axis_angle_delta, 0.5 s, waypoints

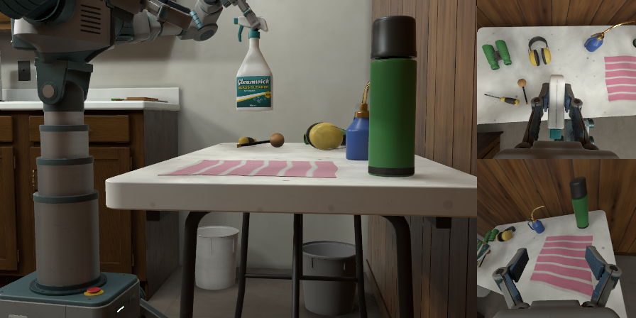R 447 -330 1013, 83 41 -37, 32 -90 -30, 96. L 459 251 1103, 55 0 -84, 1 -100 1, 24. Base. Camera 735 -1238 842, -21 97 -8, 98 21 0

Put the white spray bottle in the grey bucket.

right position: 0.0 0.1 0.1; rotation: -0.82 -0.21 -0.54 0.1
left position: -0.1 0.1 0.2; rotation: 0.02 -0.91 -0.42 0.1; gripper: 0.1
base: -0.5 11.9 0.4
